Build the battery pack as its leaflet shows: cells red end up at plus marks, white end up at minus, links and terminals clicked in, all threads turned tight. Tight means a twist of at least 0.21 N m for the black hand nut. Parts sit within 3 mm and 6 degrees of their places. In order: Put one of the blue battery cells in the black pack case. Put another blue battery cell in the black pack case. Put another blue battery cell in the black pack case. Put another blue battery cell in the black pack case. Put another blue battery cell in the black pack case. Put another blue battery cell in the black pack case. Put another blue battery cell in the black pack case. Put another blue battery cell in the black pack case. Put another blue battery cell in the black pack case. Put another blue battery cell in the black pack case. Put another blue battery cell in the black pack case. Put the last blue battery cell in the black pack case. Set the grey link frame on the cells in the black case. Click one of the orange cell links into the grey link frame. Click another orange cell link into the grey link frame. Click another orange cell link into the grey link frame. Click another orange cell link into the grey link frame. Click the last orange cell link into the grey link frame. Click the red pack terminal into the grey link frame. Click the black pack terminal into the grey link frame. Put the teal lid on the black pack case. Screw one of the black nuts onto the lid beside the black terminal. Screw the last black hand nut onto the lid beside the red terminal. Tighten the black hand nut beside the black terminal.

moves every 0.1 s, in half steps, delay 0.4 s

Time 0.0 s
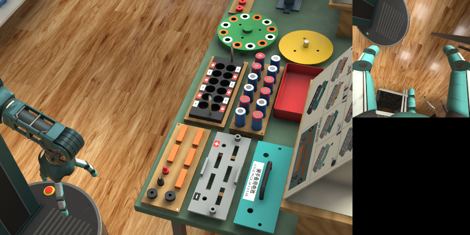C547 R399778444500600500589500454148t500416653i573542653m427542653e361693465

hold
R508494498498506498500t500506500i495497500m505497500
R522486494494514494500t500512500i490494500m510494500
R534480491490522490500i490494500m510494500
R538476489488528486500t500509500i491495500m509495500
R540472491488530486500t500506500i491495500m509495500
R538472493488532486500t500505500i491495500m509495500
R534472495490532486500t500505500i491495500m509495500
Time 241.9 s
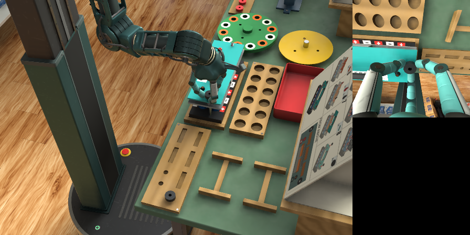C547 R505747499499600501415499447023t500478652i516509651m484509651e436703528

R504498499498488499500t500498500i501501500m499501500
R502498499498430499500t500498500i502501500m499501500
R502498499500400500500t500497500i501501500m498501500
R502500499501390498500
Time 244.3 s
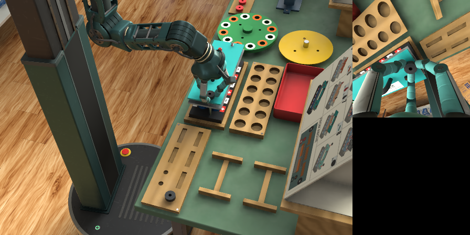C547 R505747500499600501400499495023t500479652i516509652m483510652e431703530

R501502498500390500500t500497500i503501500m498501500
R500500500500388500500
R500500500500388500500t500501500i499500500m501499500
R502500501502410501500t500504500i496498500m504498500
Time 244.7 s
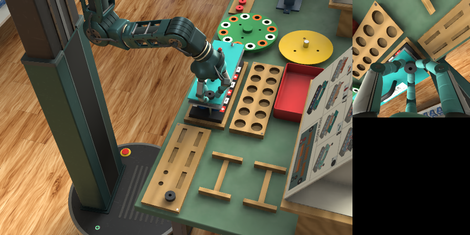C547 R505746500500600501400500495027t500477652i518510652m481511652e431703530

R500500500502442501500
R500500500502500501500t500505500i499500500m503498500
R498500499501566502500t500501499i498499499m502499499
R498500501499602502500t500507497i491495495m510494495
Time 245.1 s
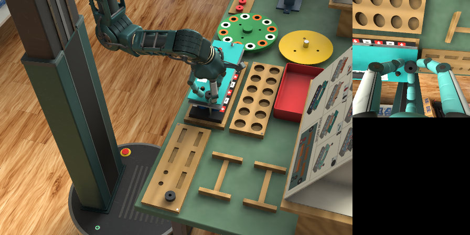C547 R505747500500600499436500423032t500474652i520512652m480512652e441703524

R498500501500610500500t500511495i485491492m516491491
R500500500500612500500t500515493i482489490m519489489
R502498501498610499500i483490491m517490490
R502498501498590499500t500506498i493496497m508496497
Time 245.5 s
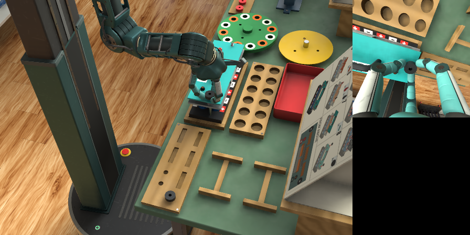C547 R505747500500600501438500422026t500478653i518510652m482510653e442703524

R502498499499558498500t500499500i501501500m499500500
R502498499499500498500t500498500i502501500m499501500
R501498498498438499500t500498500i502501500m499501500
R501500498500402500500t500497500i502501500m499501500
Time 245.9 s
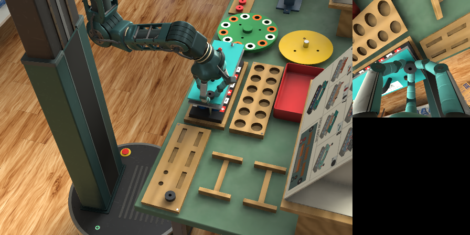C547 R504747500499600501400499493022t500478652i516509651m484509652e432703530

R502502499500392500500i502501500m498501500
R502500501500388500500t500498500m498501500
R499498502502388501500t500500501i501501501
R500500500502406501500t500504500i497498501
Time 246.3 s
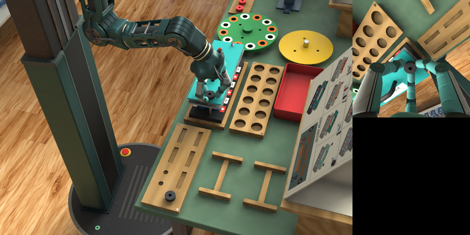C547 R504746500500600500400500496027t500476652i518510652m482510652e431703530

R500500500502436501500
R500500500501466502500t500506500i496498500
R498500499501486502500t500501500i498499499m501499500
R498500501t500506498i492496496m508495497
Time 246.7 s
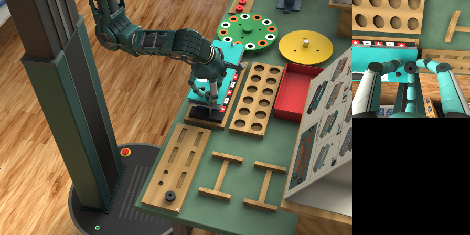C547 R505747500500600499435500424032t500473652i520511652m480512652e441703524

Rt500509495i488493493m512493494
Rt500508496i490494494m509495495
R498500499500530500500t500509496i487492493m511494495
R498498501500574500500t500511495i485491492m512493494
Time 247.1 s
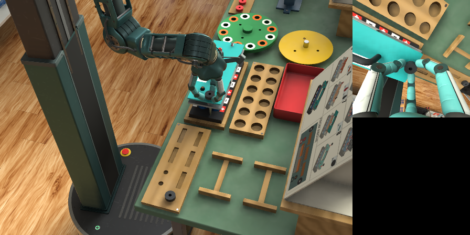C547 R505747500500600500462500408028t500477653i517510653m480512652e446703521

R498498501500602500500
R498498501500612500500t500513495i483490491m514492493
R498498499500612500500t500514493i481489489m516491491
R498498499498612499500t500515493i480488488m517490490
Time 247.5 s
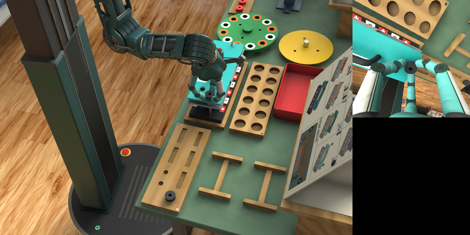C547 R505747500500600501454500411024t500478652i517510652m483510651e444703522

R500498500498594499500t500507497i490494495m508495496
R500498500499564498500t500499500i501500500m500500501
R498498499499508498500m499501500
R498498499498444499500t500498500i502501500m499501500
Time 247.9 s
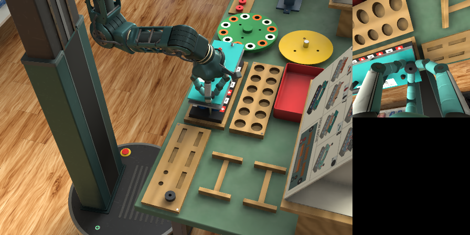C547 R505747500499600501405500470023t500478652i516509652m483510651e434703529

R501500498499404502500t500498500i502501500m498501499
R502500499500392500500
R502500499501390498500
R500500500500388500500
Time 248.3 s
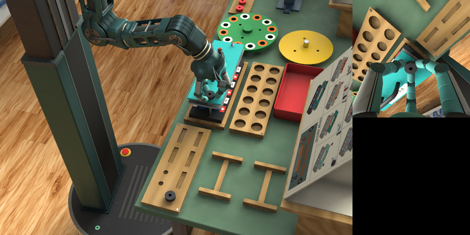C547 R505747500500600501401500513027t500477652i518510652m482511652e429703531

R500498500500404500500t500504500i496498500m502499501
R502498499502434501500
R501500498502488501500t500504500i501500500m502499501
R500502500501554502500t500499500m503498500
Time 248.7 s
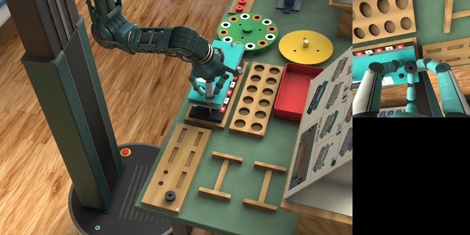C547 R505747500500600500419500441030t500475652i519511652m480511651e438703527

R498502501499598502500t500505498i492495496m506496497
R498500501500610500500t500510496i485491493m512493494
R499498502500610500500t500515493i480489490m517490490
R500498500498610499500t500517492i481489489m518490489
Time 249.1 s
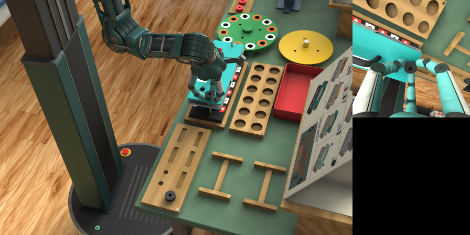C547 R505747500501600500454501411027t500477652i518511653m481511652e444703522

R500498500498596499500t500508497i490494496m509495496
R501496498499568498500t500499500i501500500m499500500
R501498498499514498500t500498500i501501500m499501500
R501498498498450499500t500498500i502501500m498501500
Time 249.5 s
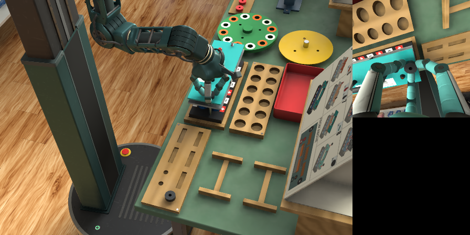C547 R504747500499600501405499468024t500478652i516510652m483510651e434703529

R501500498499408502500t500498500i502501500m498501500
R502500499500392500500t500498500i502501500
R502500501501388498500t500498500i502501500
R500500500502388501500t500499500i502501500m498501500
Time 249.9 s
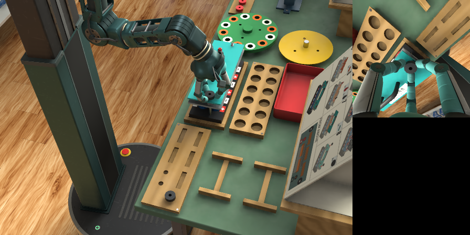C547 R505747500500600501401500514027t500477652i518510652m482511652e429703531

R500500500502402501500t500504500i497498500m503498500
R500500500502430501500
R500500500502480501500t500504500
R500500500501548502500t500500501i499500500m501500500
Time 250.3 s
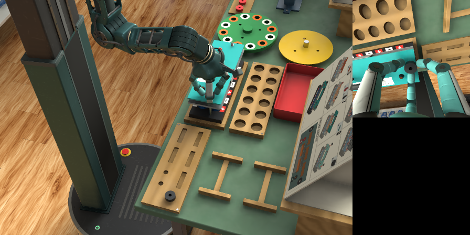C547 R505747500500600500418500443031t500474652i520511652m480512652e437703527

R498500501499594502500t500505498i494496497m506497497
R497500503500610500500t500510495i487493493m513492493
R499500502500612500500t500516492i480489489m520489489
R500498500498612499500t500516492i480489488m519489488
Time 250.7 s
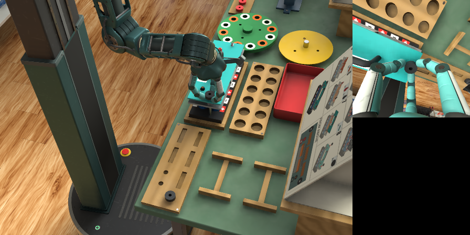C547 R505747500501600500455501411027t500477652i518511652m482510652e444703522

R502498501498600499500t500509497i489494495m510494495
R502498501499572498500t500501500i499500500m501500500
R502496499499520498500t500499500i502501500m499501500
R501498498498456499500t500498500i502501500m498501500
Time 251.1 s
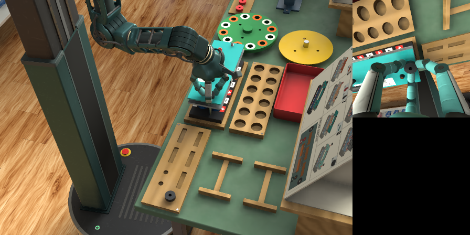C547 R504747500499600501406499466023t500478652i516509651m484509651e435703529

R501500498500410500500t500498500i502501500m498501500
R502500501500392500500t500498500i502501500m498501500
R502500501501390498500t500498500i502501500m498501500
R501500498501388498500t500499500
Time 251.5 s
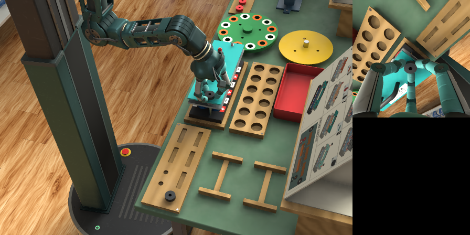C547 R505747500500600501401500514026t500477652i517510652m482510652e429703531

R501500498500400500500t500505500i497498501m503498501
R500500500501428502500t500505500i497498501m503498501
R500500500501458502500t500505500
R500500500502482501500t500502499i497498499m502499499
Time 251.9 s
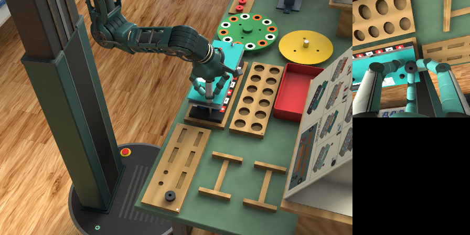C547 R505747500500600500417500444030t500474652i519511652m480511652e437703527

Rt500509496i489494494m510494494
R498500499t500512494i485491491m516491491
R498500499499500502500
Ri485491492
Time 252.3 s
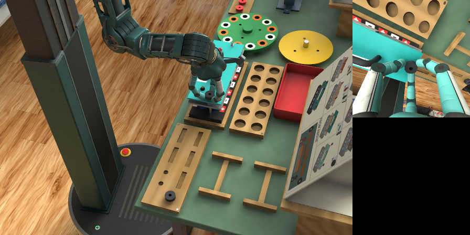C547 R505747500500600500459500409027t500477653i518511653m482510653e445703521

Rt500512495i484491491m515491492
R498498499500518500500t500513494i483490490m516491491
R498498499500560500500
R498498499500596500500i482489489m517490490
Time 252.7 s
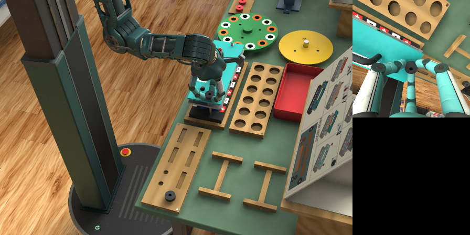C547 R505747500500600501461501408023t500479652i517510652m483510652e445703521

R498498499498610499500t500515493i480488488m519489489
R498498499498612499500
R498498499498612499500
R499498498498602499500t500510496i487493494m512493494
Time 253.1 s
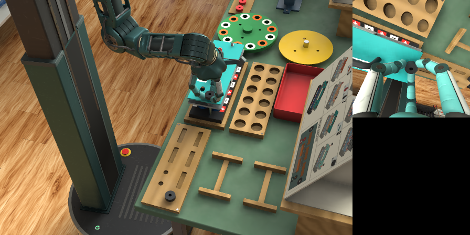C547 R505747500500600501444500417023t500479652i517510652m483510652e443703523

R499498498499574498500t500502499i498499499m502499499
R499498498499528498500t500499500i501500500m499500500
R498498499500462500500t500498500i501501500m499501500
R498500499499414502500t500498500i502501500m499501500
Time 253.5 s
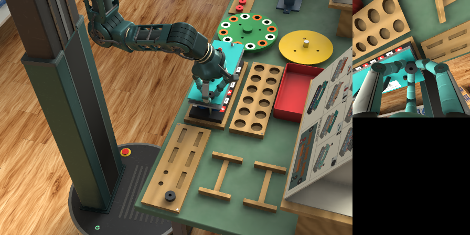C547 R505747500499600501400499494023t500479652i517510652m484509652e431703530

R501500498500394500500t500498500i502501500m498501500
R502500499501390498500i502501500
R502500499501388498500
R501498498500396500500t500503500i497498500m503498500
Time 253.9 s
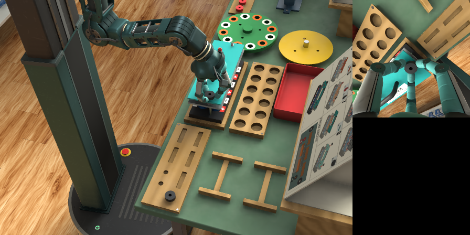C547 R505747500500600501400500503027t500477652i518511652m482511652e430703530

R500498500502424501500t500504500i496498500m504498500
R500500500502468501500t500504500
R500500500501534502500i501500500
R500500500499588502500t500505498i493496497m506496497
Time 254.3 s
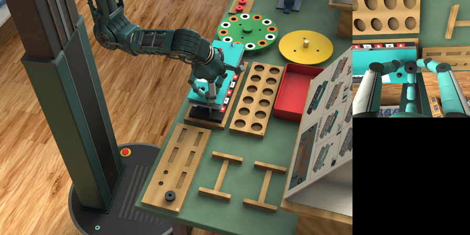C547 R505747500500600500429500430031t500475652i520512652m480511652e440703525

R499500502500610500500t500511495i486492492m514492492
R499500502500612500500t500516492i479488488m521488487
R500500500500610500500t500517492m521488487
R500498500498602499500t500511495i487493493m513492493
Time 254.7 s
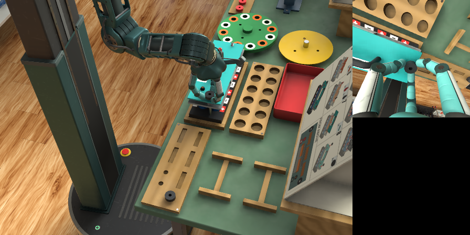C547 R505747500500600500446500416026t500478653i518511653m482510653e443703523

R502498501496576499500t500502499i498499499m503498499
R502498501499532498500t500499500i501501500m499501500
R501498498501468498500t500498500i502501500m498501500
R501500498500418500500t500498500i502501500m498501500
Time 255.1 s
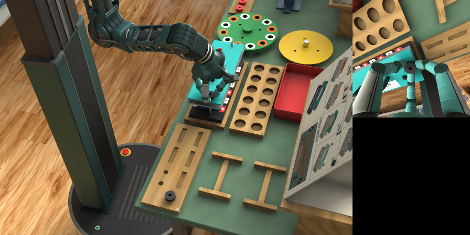C547 R505747500499600501402499483022t500479652i516509651m484509652e433703530

R502500499500394500500t500498500i502501500m498501500
R502500501500388500500t500497500i503501500m498501500
R500500500500388500500
R500500500502396501500t500503500i498499501m503498500
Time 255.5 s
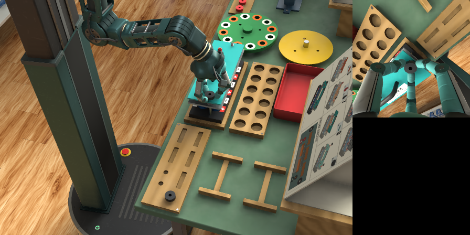C547 R504747500500600501400500505027t500477652i518510652m482510652e430703531

R500500500502422501500
R500500500502462501500t500505500
R500500500501528502500t500505500i497498500m499500500
R498500499499584502500t500503499i495497498m505497498
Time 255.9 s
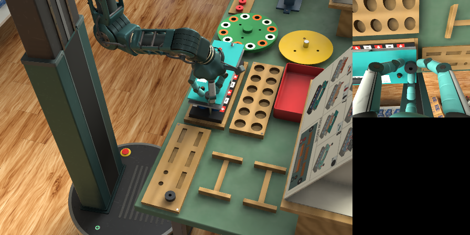C547 R505747500500600499427500431032t500474652i520512652m480512652e439703525

R498500501500606500500t500508496i488493494m512493494
R498500501500612500500t500514493i481489489m520488489
R499500502500612500500t500516492i479488487m521488487
R500498500498606499500t500511495i485492492m515492492
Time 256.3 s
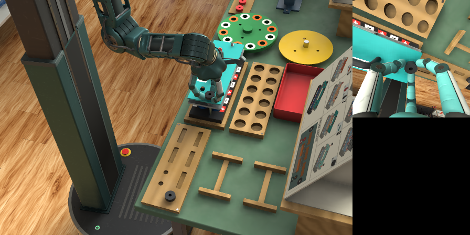C547 R505747500500600500447500415027t500477653i518511653m481511653e443703523

R502498501499580498500t500503499i496498499m504498499
R502498501499540498500t500499500i501501500m499501500
R501498498498474499500t500498500i502501500m498501500
R501500498500420500500t500498500i502501500m498501500
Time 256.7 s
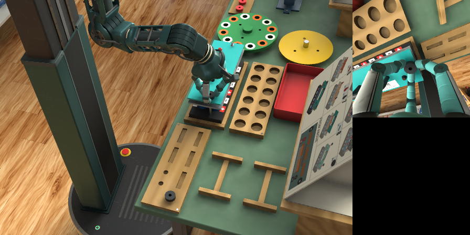C547 R505747500499600501402499480022t500479652i516509652m484509652e433703529

R502500499500396500500t500498500i502501500m498501500
R502500501500390500500t500497500i503502500m497502500
R500500500501388498500
R500500500502392499500t500503500i497498500m502499500
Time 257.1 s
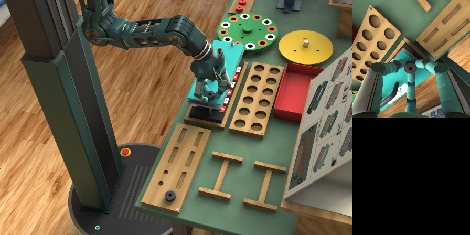C547 R504747500500600500400500507027t500477652i518510652m482510652e430703530

R500498500502418501500t500505500m504498500
R500498500501448502500
R500500500499476502500t500505500i499500500m503498500
Rt500503499i495497498m504498499
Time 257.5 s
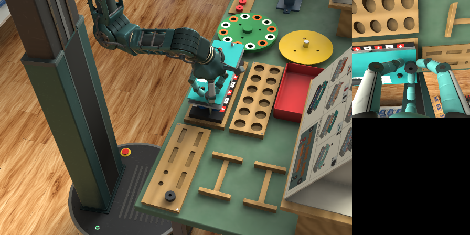C547 R505747500500600500426500433033t500473652i521512652m479512652e439703526

Rt500509496i487493494m512493494
R500500500502500501500t500511494i483490491m516491491
hold
R500500500
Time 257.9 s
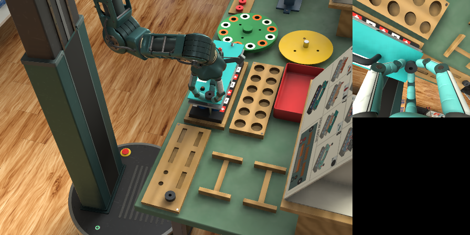C547 R505747500500600500461500408027t500478653i518511653m482511653e445703521

R500500500500508500500
R500500500500546500500t500510496
R500500500499588502500m514492493
R500500500499608502500
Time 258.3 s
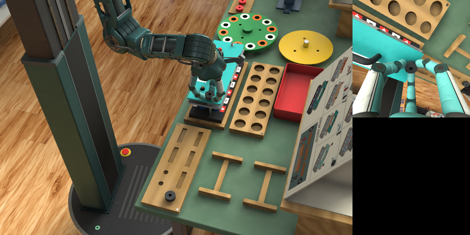C547 R505747500500600501462501408023t500479652i517510652m483510652e446703521

R500500500498610499500t500512495i482490490m516491491
R498500499498610499500t500514494i480489489m518490490
R498500499498606499500t500511495i484491491m515492492
R501500498499582498500t500504499i495497498m505497498
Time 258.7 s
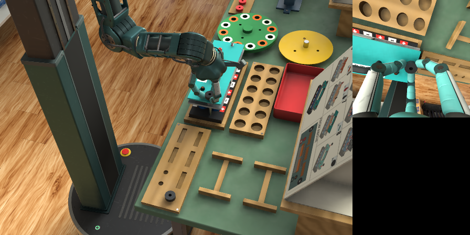C547 R505747500499600501433500426023t500479652i517510652m483510652e441703524

R501498498499544498500t500499500i501500500m499500500
R499500498500480500500t500498500i501501500m499501500
R499500498499424502500t500498500i502501500m499501500
R501500498500398500500t500498500i502501500m498501500
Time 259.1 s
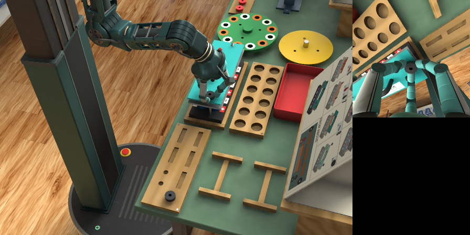C547 R505747500499600501400499498023t500479652i517510652m483510652e431703530

R502500501501390498500t500498500i503502500
R502500501500388500500
R500500500502390501500t500502500i498499500m502499500
R500500500502414501500t500504500i496498500m504498500
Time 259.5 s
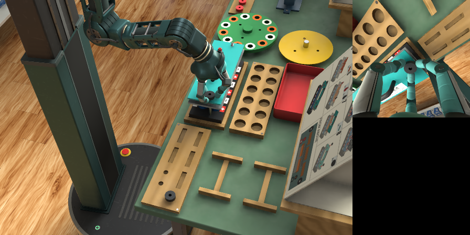C547 R504747500499600500400499491027t500476652i518510652m481511652e431703530

R500500500502450501500t500504500
R500500500501516502500t500505500i499500500m503498500
R500500500501576502500t500504498i494496497m505497497
R498500501500606500500t500508496i488493494m512493494
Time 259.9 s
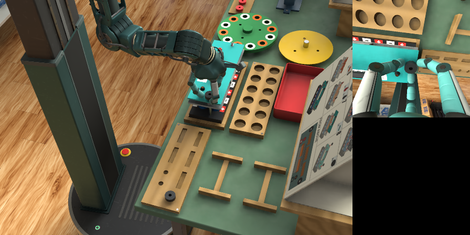C547 R505747500500600500439500421031t500475652i520512652m480512652e442703524

R498500501498610499500t500512493i482490490m518490489
R499498502498612499500t500515492i481489488m520489488
R500498500500608500500t500513494i484491491m516491491
R502496501499584498500t500505499i494497498m506497498
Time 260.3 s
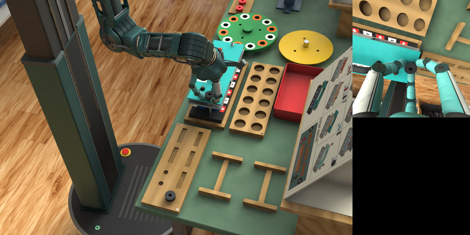C547 R505747500499600501435500424026t500478653i518510653m482510653e441703524

R502496501499550498500t500499501i501501501m499500501
R502498499498488499500t500498500i502501500m499501500
R501500498500428500500t500498500i502501500m498501500
R501500498500398500500t500498499i502501499m498501499
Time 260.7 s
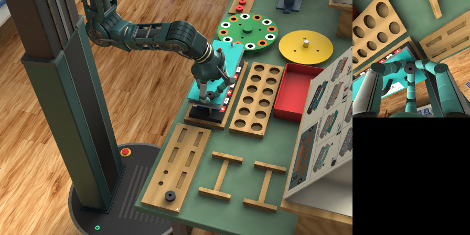C547 R505747500499600501400499496022t500479651i516509651m484509652e431703530

R502500501500390500500t500497500i502501500m498501500
R502500501500388500500i502501500m498501500
R500500500501390498500t500500501i500500501m501500500
R500498500502414501500t500504500i497498500m504498500
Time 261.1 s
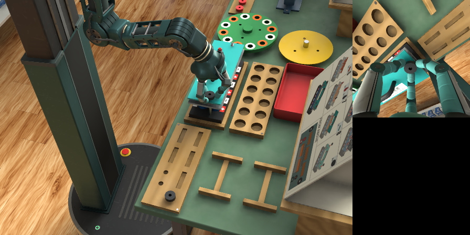C547 R504747500500600501400500492028t500476652i518511652m482510652e431703530

R500500500501446502500i496498500
R500500500501508502500t500505500
R500500500502570501500t500505500i500500501m499500500
R498500499500604500500t500501500i497498499m504498499
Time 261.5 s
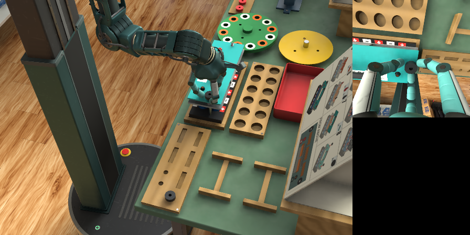C547 R505747500501600500438500422032t500473652i520512652m480511652e441703524

R498500499500612500500t500507496i489493494m512493494
R498500501500612500500t500513493i480489488m520489489
R500500500498610499500i482490490m518490490
R502498501498588499500t500505498i493496497m507496497
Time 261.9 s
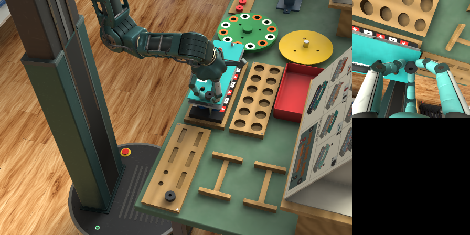C547 R505747500500600501429500429027t500478653i519511653m481511653e439703526

R502498499499554498500t500499501i502501501m498501501
R502498499498494499500t500498501i503501501m497501501
R501500498498434499500t500497500i503502500m497501500
R501502498500400500500t500497500i503502500m497501500
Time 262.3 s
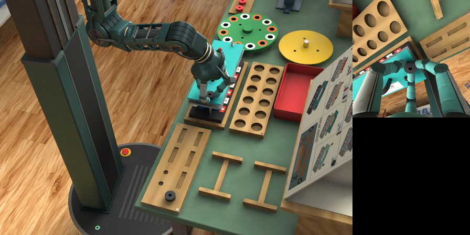C547 R505747500499600501400499494023t500478652i516509651m484509652e431703530

R502500501500390500500t500496500i504502500m496502500
R502500501500388500500
R500500500502388501500t500502500i499499500m502499500
R500498500502410501500t500506500i495497500m505497500
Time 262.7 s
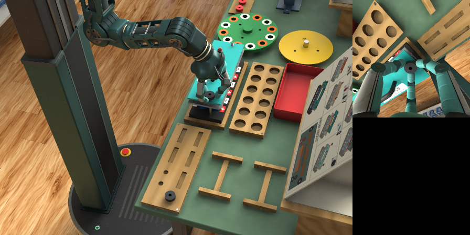C547 R505747500500600500400500494028t500476653i519511653m481511653e431703530

R500498500502440501500i495497500
R500500500502468501500t500506500i496497500
Rt500504498i496497498m505497497
Rt500508496i490494494m512493494
